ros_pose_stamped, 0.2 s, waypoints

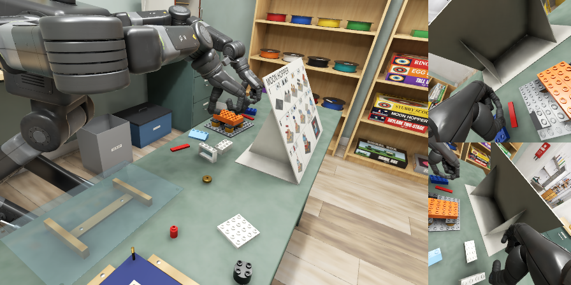R 532 -101 897, 1 -1 -100, 98 20 0, 24, tips 17 19 106, 16 74 108, 6 43 74, -10 40 66, -22 39 59. L 638 227 821, 0 -1 -100, -88 47 0, 0, tips 17 -40 106, 19 -51 108, 6 -44 73, -10 -41 64, -21 -39 58. Base. Camera 492 -760 1173, 1 87 -49, 100 3 8
right_pose: {position: {x: 0.5321, y: -0.1011, z: 0.8966}, orientation: {x: 0.632, y: 0.775, z: 0.000, w: 0.004}}
right_gripper: {position: 0.0245}
right_thumb: {thumb_x: 0.0166, thumb_y: 0.0192, thumb_z: 0.1063}
right_index: {index_x: 0.0164, index_y: 0.0743, index_z: 0.1078}
right_middle: {middle_x: 0.0063, middle_y: 0.0431, middle_z: 0.0739}
right_ring: {ring_x: -0.0098, ring_y: 0.0405, ring_z: 0.0661}
right_little: {little_x: -0.0216, little_y: 0.0390, little_z: 0.0591}
left_pose: {position: {x: 0.6380, y: 0.2273, z: 0.8214}, orientation: {x: 0.513, y: -0.858, z: 0.002, w: 0.002}}
left_gripper: {position: 0.0000}
left_thumb: {thumb_x: 0.0174, thumb_y: -0.0395, thumb_z: 0.1061}
left_index: {index_x: 0.0192, index_y: -0.0512, index_z: 0.1078}
left_middle: {middle_x: 0.0064, middle_y: -0.0436, middle_z: 0.0726}
left_ring: {ring_x: -0.0098, ring_y: -0.0407, ring_z: 0.0642}
left_little: {little_x: -0.0210, little_y: -0.0391, little_z: 0.0581}
base: {forward: 0.0000, left: 0.0000, turn_left: 0.000}

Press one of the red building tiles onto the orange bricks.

right_pose: {position: {x: 0.5322, y: -0.1010, z: 0.8966}, orientation: {x: 0.632, y: 0.775, z: -0.001, w: 0.004}}
right_gripper: {position: 0.0244}
right_thumb: {thumb_x: 0.0161, thumb_y: 0.0190, thumb_z: 0.1066}
right_index: {index_x: 0.0161, index_y: 0.0745, index_z: 0.1078}
right_middle: {middle_x: 0.0063, middle_y: 0.0428, middle_z: 0.0732}
right_ring: {ring_x: -0.0099, ring_y: 0.0406, ring_z: 0.0661}
right_little: {little_x: -0.0210, little_y: 0.0392, little_z: 0.0584}
left_pose: {position: {x: 0.6378, y: 0.2273, z: 0.8054}, orientation: {x: 0.514, y: -0.858, z: 0.002, w: 0.001}}
left_thumb: {thumb_x: 0.0174, thumb_y: -0.0415, thumb_z: 0.1051}
left_index: {index_x: 0.0192, index_y: -0.0482, index_z: 0.1068}
left_middle: {middle_x: 0.0064, middle_y: -0.0436, middle_z: 0.0697}
left_ring: {ring_x: -0.0098, ring_y: -0.0407, ring_z: 0.0612}
left_little: {little_x: -0.0206, little_y: -0.0391, little_z: 0.0567}
